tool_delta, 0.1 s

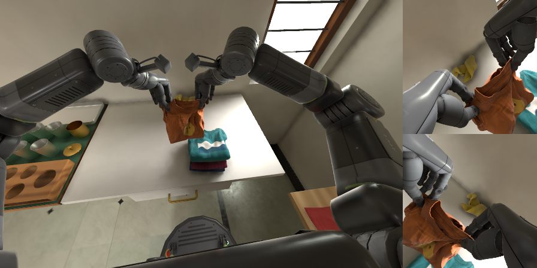R -2 300 397, -15 99 -6, -41 0 91, 0, tips 16 39 124, 22 52 126, 4 48 126, -13 47 122, -27 49 110. L -116 301 381, 16 99 -4, -20 0 -98, 1, tips 17 -36 125, 22 -51 126, 9 -52 126, -13 -47 122, -28 -48 109. Base. Head -8 48. Camera 1382, 0 77 64, 100 -1 0

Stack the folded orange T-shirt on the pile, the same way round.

R491477498500500501500t505543474i496474487m501487492r500501500l500500500 L521512504500500502499t504457475i496526486m496513493r500500500l500499500 B500500500
